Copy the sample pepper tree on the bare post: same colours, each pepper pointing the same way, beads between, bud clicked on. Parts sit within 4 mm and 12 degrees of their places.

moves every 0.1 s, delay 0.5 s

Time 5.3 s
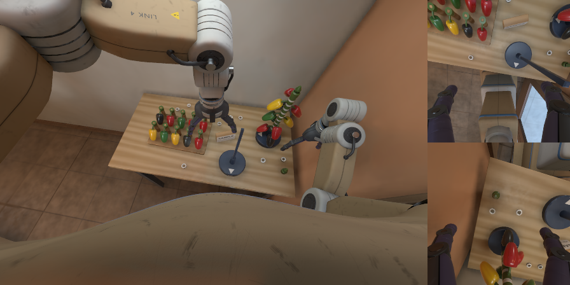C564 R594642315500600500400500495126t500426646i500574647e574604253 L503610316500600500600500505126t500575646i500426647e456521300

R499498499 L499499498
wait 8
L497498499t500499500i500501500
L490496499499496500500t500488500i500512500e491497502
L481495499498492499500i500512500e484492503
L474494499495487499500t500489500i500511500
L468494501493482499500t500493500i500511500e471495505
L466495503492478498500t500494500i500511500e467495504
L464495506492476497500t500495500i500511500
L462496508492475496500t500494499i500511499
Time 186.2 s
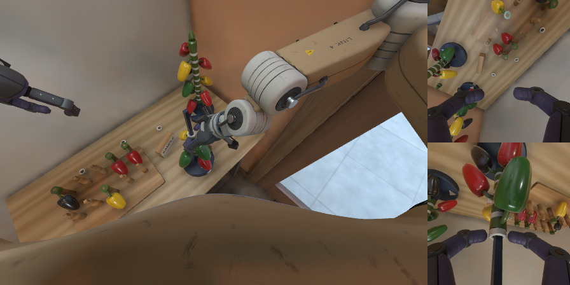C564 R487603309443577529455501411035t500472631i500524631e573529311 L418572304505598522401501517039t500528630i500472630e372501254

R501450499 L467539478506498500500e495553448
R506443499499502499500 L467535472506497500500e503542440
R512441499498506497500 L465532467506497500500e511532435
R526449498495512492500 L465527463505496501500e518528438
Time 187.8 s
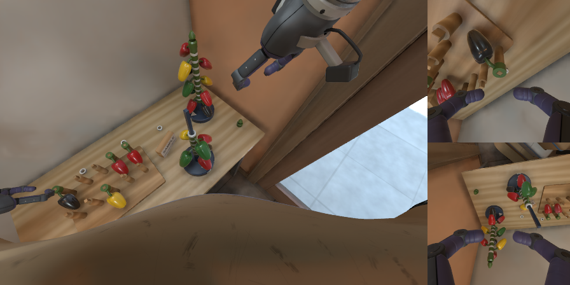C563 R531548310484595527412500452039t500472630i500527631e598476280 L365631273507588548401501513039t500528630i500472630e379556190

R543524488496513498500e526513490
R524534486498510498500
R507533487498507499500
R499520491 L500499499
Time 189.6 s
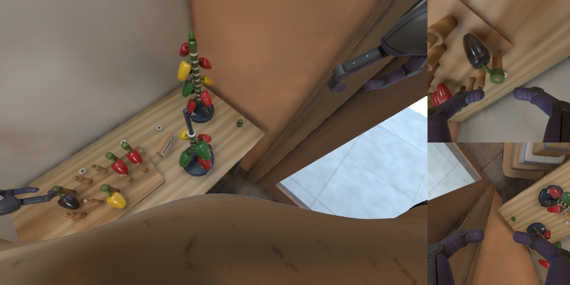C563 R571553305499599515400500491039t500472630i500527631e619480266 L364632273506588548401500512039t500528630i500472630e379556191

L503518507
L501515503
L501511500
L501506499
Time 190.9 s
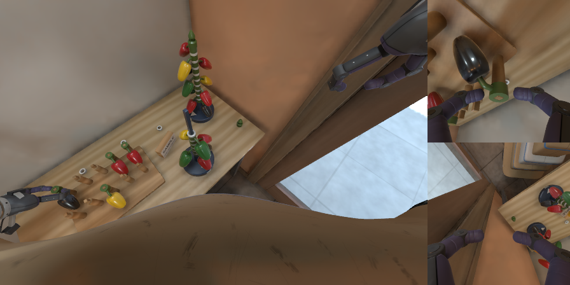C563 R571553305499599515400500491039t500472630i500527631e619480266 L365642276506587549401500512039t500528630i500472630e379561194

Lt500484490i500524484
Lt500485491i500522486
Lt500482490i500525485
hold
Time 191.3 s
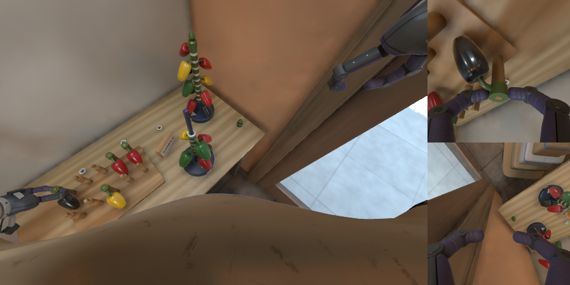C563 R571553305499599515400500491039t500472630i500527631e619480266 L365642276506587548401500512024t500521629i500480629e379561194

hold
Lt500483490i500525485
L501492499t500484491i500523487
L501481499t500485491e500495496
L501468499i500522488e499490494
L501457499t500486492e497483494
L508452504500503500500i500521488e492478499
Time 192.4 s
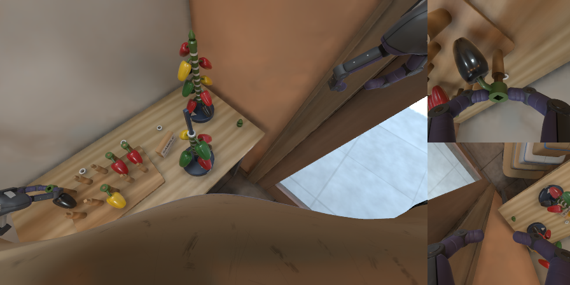C563 R571553305499599515400500491039t500472630i500527631e619480266 L365632276506587549401500512021t500519629i500481629e378556192

L553480527498524499500e477483545
L552482525498523500500e480481549
L554482524499523500500i500519490
L554481522499522500500
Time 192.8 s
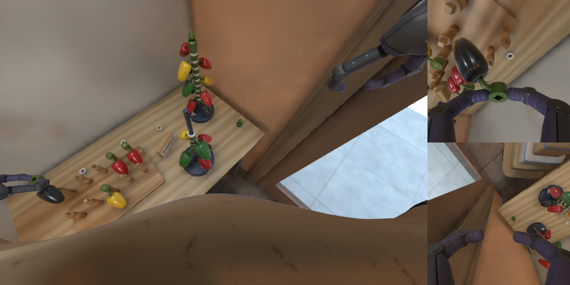C563 R571553305499599515400500491039t500472630i500527631e619481266 L375614281513588546404499528021t500519629i500481629e371549199

L555480520499522500500t500488493
L556477518500521499500
L556475516500521499500
L555474513500520499500
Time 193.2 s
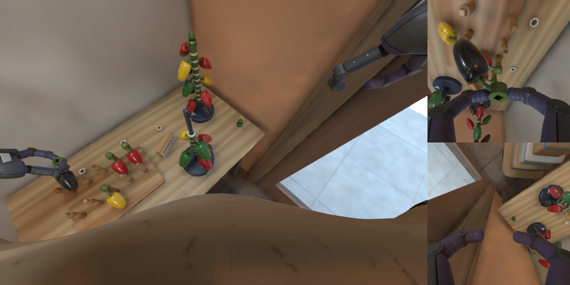C563 R571553305499599515400500491039t500472630i500527631e619480265 L397607292526589536419500559021t500519629i500481629e363540219

L555473510500519499500e519469553
R501499498 L555471508500518499500e524467549
L553470507500517498500e527471543
R501499498 L553469506500518498500e531472540
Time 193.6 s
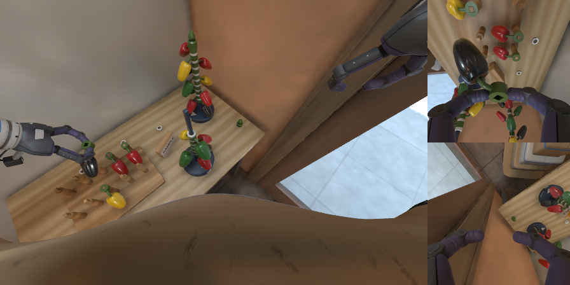C564 R571553305499599515400500491039t500472630i500527631e619480265 L421598300536590525441501581021t500519629i500481629e363527245

L552469506500517498500
L552469506500516498500
L554470506500516498500
L551475504500515498500
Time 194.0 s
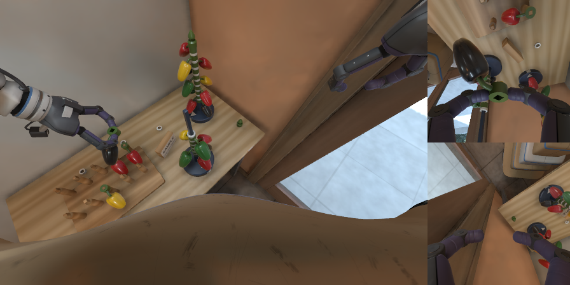C564 R571553305499599515400500491039t500472630i500527631e619480265 L444587304541590514466501594021t500519629i500481629e373513266

L547481503500513498500
L538488501500510499500
L527496500e525494512
L515500499500502499500
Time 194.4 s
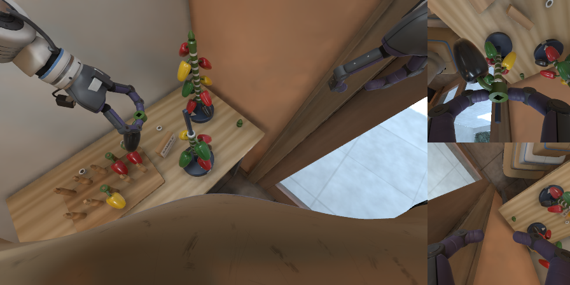C564 R571553305499599515400500491039t500472630i500527631e619480265 L467574307545589502491502600021t500519629i500481629e389503281

L506500499
L500500499
hold
hold
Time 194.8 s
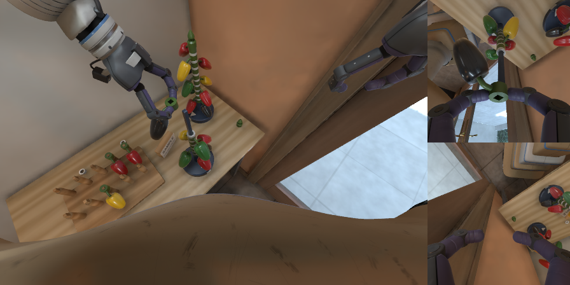C564 R571553305499599515400500491039t500472630i500527631e618480265 L484568308545589494507503600021t500519629i500481629e401500288

hold
hold
L498499498
hold
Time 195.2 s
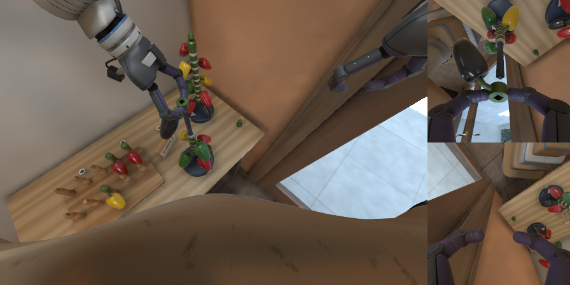C564 R571553305499599515400500491039t500472630i500527631e618480265 L488569308546589493509503600021t500519629i500481629e405499289

hold
hold
L499500499501500501500
L500502500501500502500
L500504500501501503500
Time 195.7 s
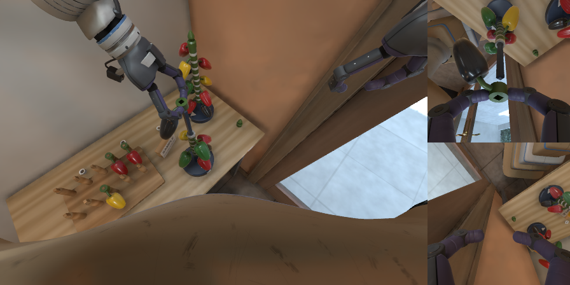C564 R571553305499599515400500491039t500472630i500527631e618480265 L488569308546588493509503600021t500519629i500481629e404499289

L500504500501501504500
L500504500501501504500
L500504499
L500504499
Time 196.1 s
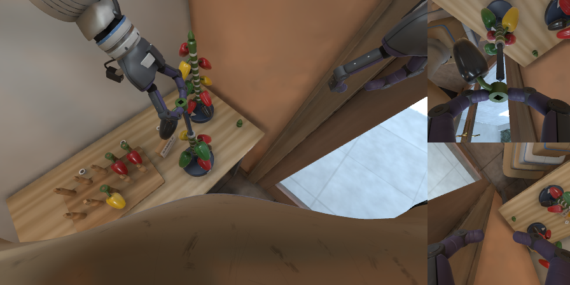C564 R571553305499599515400500491039t500472630i500527631e619480265 L488569308545589494509502600021t500519629i500481629e405499289

L500505498
L500505498
L499503498
hold
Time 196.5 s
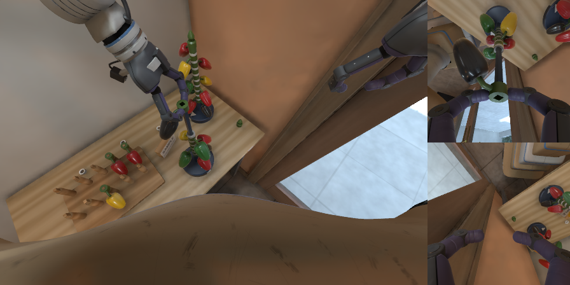C564 R571553305499599515400500491039t500472630i500527631e618480265 L488572309540591494510502599021t500519629i500481629e408498291

L499499499
hold
hold
L499505499
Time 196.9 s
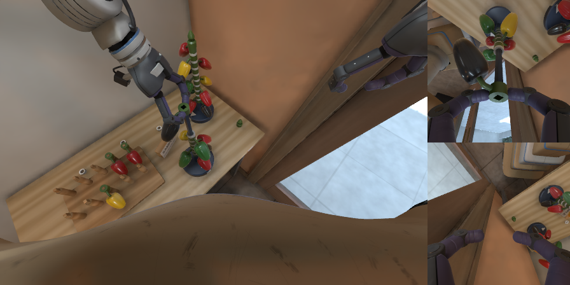C564 R571553305499599515400500491039t500472630i500527631e618480265 L488574309540591494510502599021t500519629i500481629e408499291

L499515499
L500526498
L499534499
L499537499
L499535499e505521509
L499529498e503515506
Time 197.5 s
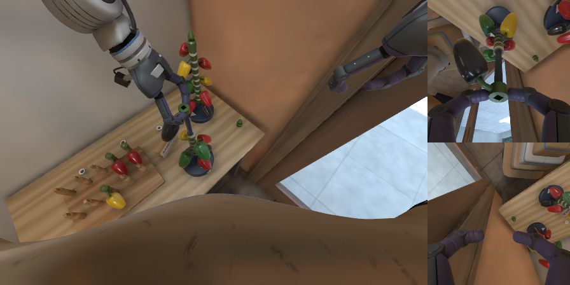C564 R571553305499599515400500491039t500472630i500527631e618480265 L488576309541591494510502599021t500519629i500481629e408501292

L499520498e502511504
L499513499e501509503
L499508499e501506502
Le501506502
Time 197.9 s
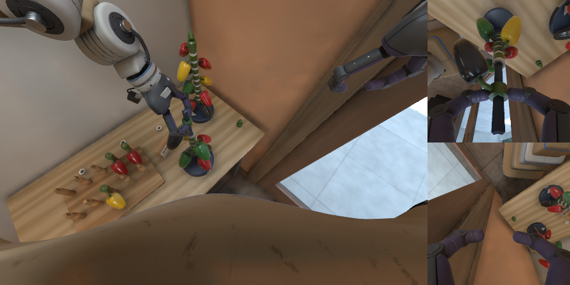C564 R571553305499599515400500491039t500472630i500527631e618480265 L488589309540591494511502599021t500519629i500481629e409509296

L499500499
hold
hold
Li500518491
